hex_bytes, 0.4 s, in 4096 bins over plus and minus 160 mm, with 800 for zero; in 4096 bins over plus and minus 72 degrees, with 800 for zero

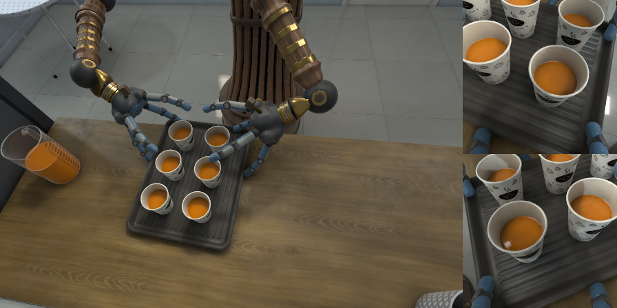R -249 624 430, 75 51 -43, -66 66 -37, 195, tips 0 -110 179, 109 0 179, -1 120 174, -109 0 179. L -60 625 392, -85 51 -9, -46 -66 60, 195, tips 0 110 179, 110 0 179, -1 -119 175, -110 0 179. Camera 717, -7 87 48, 100 8 0

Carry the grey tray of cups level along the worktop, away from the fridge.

8207E27D08A088981C00780080080080080080080779882780080080081C8207D17588937DF01080080080080080080080985C81F800800800
